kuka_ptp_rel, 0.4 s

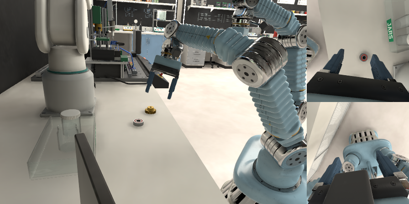R joints -68 21 -13 68 -7 107 53, 307 59 248, 0 0 -100, 0 -100 0, 94. L joints 43 19 67 86 -60 104 -41, 471 364 138, 0 44 -90, 87 45 22, 70. Torso joints 220. Camera 100 955 359, 52 -78 -35, -82 -57 5

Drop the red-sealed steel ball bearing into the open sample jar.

L: PTP_REL {A1 -7.10, A2 8.62, A3 -7.89, A4 -0.50, A5 -11.22, A6 -1.56, A7 -11.40}
